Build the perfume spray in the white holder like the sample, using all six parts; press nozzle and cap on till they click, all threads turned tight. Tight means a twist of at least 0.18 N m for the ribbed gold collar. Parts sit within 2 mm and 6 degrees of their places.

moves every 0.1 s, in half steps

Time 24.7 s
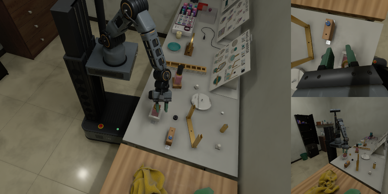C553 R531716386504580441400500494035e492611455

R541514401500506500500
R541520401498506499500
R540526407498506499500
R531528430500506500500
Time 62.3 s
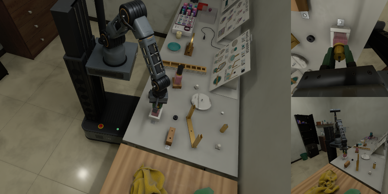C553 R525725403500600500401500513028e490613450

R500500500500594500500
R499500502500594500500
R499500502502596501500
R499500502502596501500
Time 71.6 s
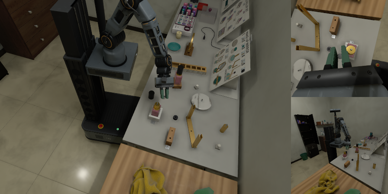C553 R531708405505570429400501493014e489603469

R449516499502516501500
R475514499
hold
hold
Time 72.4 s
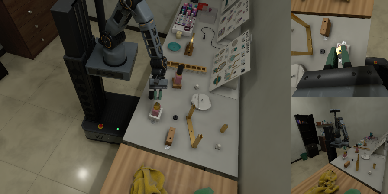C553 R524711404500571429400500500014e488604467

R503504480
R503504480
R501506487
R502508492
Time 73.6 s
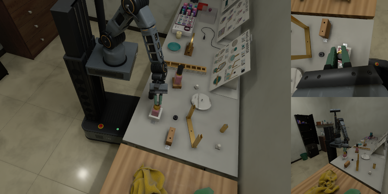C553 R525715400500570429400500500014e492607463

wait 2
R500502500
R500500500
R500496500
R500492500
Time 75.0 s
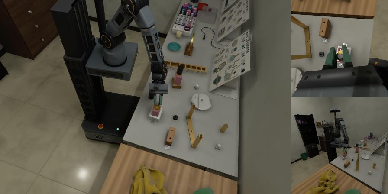C553 R525715400500571429400500500022e492607463

hold
hold
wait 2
R500486500
R499472506500500500529
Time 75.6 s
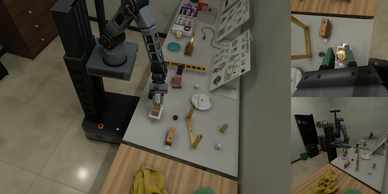C553 R525714400500571429400500500030e491606464

R495478532507500500500
R491494558513500501500
R490518574516500500500
R488538582519500500500
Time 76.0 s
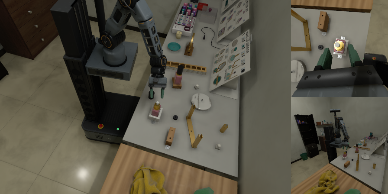C553 R523713411500576435400500500052e487603469

R488548582521500501500
R486550581521500501500
R487554576519500500500
R490554566516500500500
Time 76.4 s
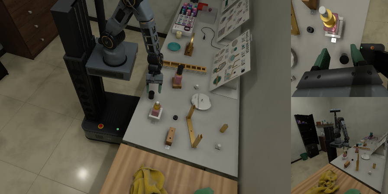C553 R520724428500585447400500500059e491604472

R493546547512500500500
R494536529507500500500
R496520514
R500506504503500499500
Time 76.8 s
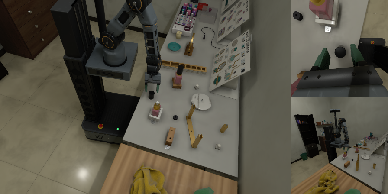C553 R519731436500587451400500500059e497607471

hold
hold
R502518492
R503536488
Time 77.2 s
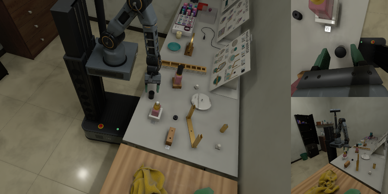C553 R519733435500588452400500500059e498608470

R501542491
R499540497
R500538500
R500534500
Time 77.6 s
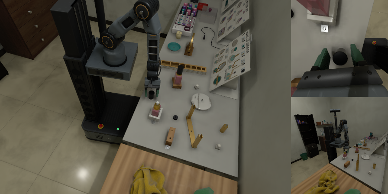C553 R520742434500588452400500500059e506615466

R500520500
hold
R500500500
R500500500500500500460
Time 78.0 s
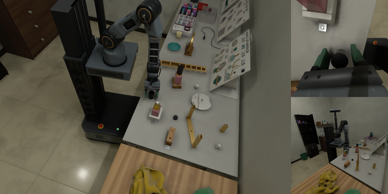C553 R520745434500588452400500500059e508617465

R500500500500500500460
R500500500500500500460
hold
R500500500500500500460
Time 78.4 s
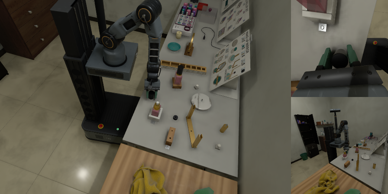C553 R520745434500588452400500500038e508617465

R500500500500500500460
hold
hold
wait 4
R502472492
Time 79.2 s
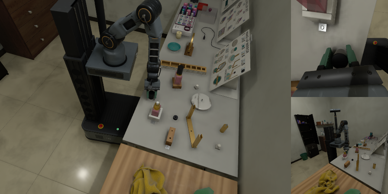C553 R520744434500588452400500500037e508617465

R505444480
R507426462
R509418447
R513414436
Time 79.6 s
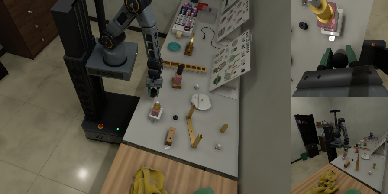C553 R521727424500588452400500500037e495607467

R514416431
R515420429
R515426429
R512446442
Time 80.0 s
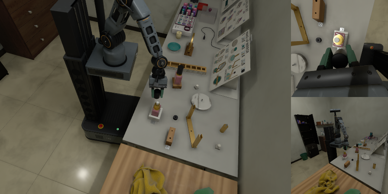C553 R524711409500588452400500500037e484601469

R510470457
R506488475
hold
hold
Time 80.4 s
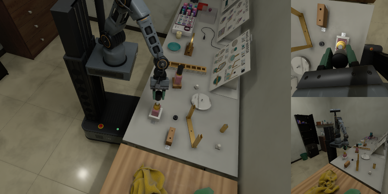C553 R525708405500588452400500500037e483602468

hold
hold
R501500491
R499502483
R497504477
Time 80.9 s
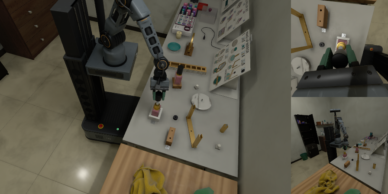C553 R525708403500588452400500500037e484602467

R497504477
R499506483
R499508490
R500522496
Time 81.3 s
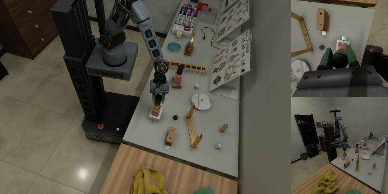C553 R525710399500588452400500500037e485603464

R500534500
R500530500
R500520500
R500520500
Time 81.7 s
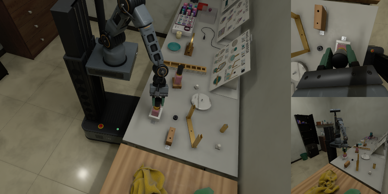C553 R525716399500588452400500500037e488606461

R500528500
R500522500
R500514500
R500510500
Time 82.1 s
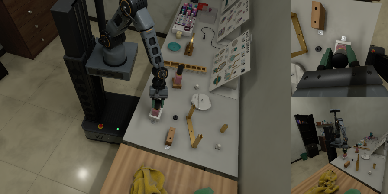C553 R525720399500588452400500500037e490608459

R500512500
R500512500
R500512500
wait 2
R500506500
R500502500
